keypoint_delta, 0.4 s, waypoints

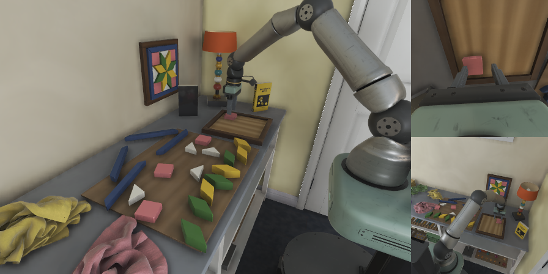R 135 386 1030, -1 100 0, -39 -1 -92, 55. Base. Camera 446, 1 46 89, 100 -3 0

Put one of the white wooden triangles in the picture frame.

R452487347499501501501501500 B500500500
